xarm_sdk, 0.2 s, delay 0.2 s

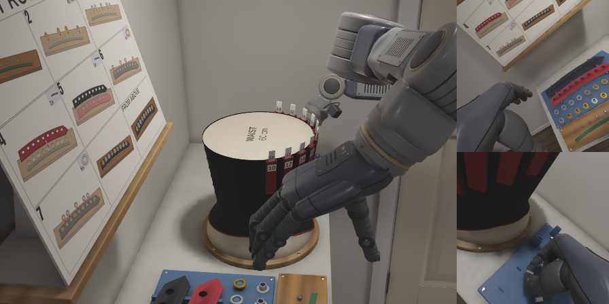R 473 -337 42, -7 17 -98, 96 28 -2, 0, tips 15 37 124, 16 55 126, 6 44 68, -9 40 59, -21 40 54. L 430 392 363, 0 0 -100, -100 0 0, 96, tips 15 12 123, 21 -106 124, 4 -106 125, -13 -107 122, -28 -104 102. Base. Camera 445 861 728, 14 -87 -46, -99 -14 -5
right.set_servo_cartesian([473.2, -336.9, 42.4, -179.1, -10.6, 106.1])
right.set_gripper_position(0)
right.move_thumb(14.7, 37.0, 124.3)
right.move_index(16.2, 54.5, 125.7)
right.move_middle(6.4, 44.1, 67.7)
right.move_ring(-9.5, 40.3, 59.3)
right.move_little(-21.3, 40.4, 54.1)
left.set_servo_cartesian([430.2, 392.5, 362.7, 179.9, 0.1, -90.0])
left.set_gripper_position(850)
left.move_thumb(15.0, 12.0, 123.1)
left.move_index(21.1, -105.7, 124.2)
left.move_middle(4.0, -106.2, 125.3)
left.move_ring(-12.6, -106.9, 121.5)
left.move_little(-28.2, -104.4, 102.2)
base.move(0.0, 0.0, 0.0)

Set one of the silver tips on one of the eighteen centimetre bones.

right.set_servo_cartesian([469.9, -329.6, 149.7, -181.4, -10.8, 99.9])
right.set_gripper_position(5)
right.move_thumb(16.0, 45.7, 121.8)
right.move_index(17.7, 45.7, 122.6)
right.move_middle(6.4, 44.1, 63.0)
right.move_ring(-10.5, 42.0, 55.7)
right.move_little(-21.5, 41.9, 50.9)
left.set_servo_cartesian([429.9, 392.5, 362.9, 179.9, 0.0, -90.0])
